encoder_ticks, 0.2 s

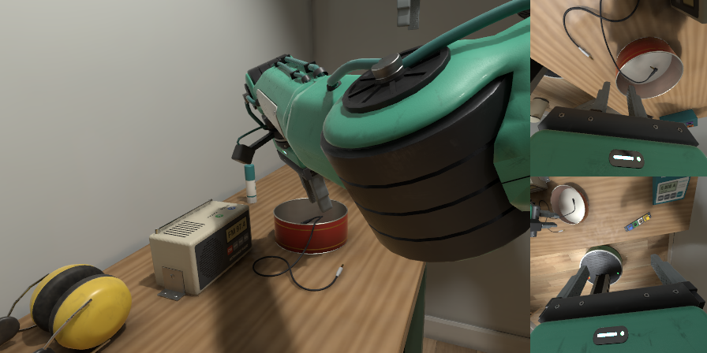R joints 90 56 -64 104 97 -115 49, 547 -336 389, 0 0 -100, 0 -100 0, 110. L joints 66 5 -68 64 79 -87 99, 645 -88 103, -17 -32 -93, 72 -69 10, 30. Torso joints 668. Camera 422 496 325, 47 -84 -27, -88 -47 -7
3077,2687,1318,3227,3149,736,2605,110,2801,2100,1274,2771,2947,1061,3170,30,668

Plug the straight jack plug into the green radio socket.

3077,2687,1318,3227,3149,736,2605,110,2760,2158,1305,2855,2963,1075,3266,30,668
